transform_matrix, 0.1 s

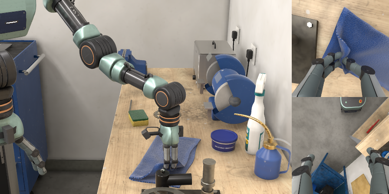R 656 -238 243, 0 0 -100, 0 100 0, 126, tips 0 -75 146, 12 74 147, -12 74 147. L 626 280 44, 0 0 -100, -81 59 0, 0, tips 0 11 145, 12 -4 147, -12 -3 146. Camera 1372 -525 710, -67 64 -37, 69 72 0
right matrix: -1.000 0.000 -0.002 0.656 0.000 1.000 -0.001 -0.238 0.002 -0.001 -1.000 0.243; gripper: 0.126; thumb: 0.000 -0.075 0.146; index: 0.012 0.074 0.147; middle: -0.012 0.074 0.147
left matrix: -0.592 -0.806 -0.003 0.626 -0.806 0.592 0.003 0.280 -0.001 0.005 -1.000 0.044; gripper: 0.000; thumb: 0.000 0.011 0.145; index: 0.012 -0.004 0.147; middle: -0.012 -0.003 0.146

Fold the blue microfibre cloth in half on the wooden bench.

right matrix: -1.000 0.001 -0.003 0.657 0.001 1.000 -0.001 -0.238 0.003 -0.001 -1.000 0.242
left matrix: -0.593 -0.805 -0.003 0.626 -0.805 0.593 0.004 0.280 -0.001 0.005 -1.000 0.044; thumb: 0.000 0.003 0.139; index: 0.012 -0.001 0.142; middle: -0.012 -0.002 0.142
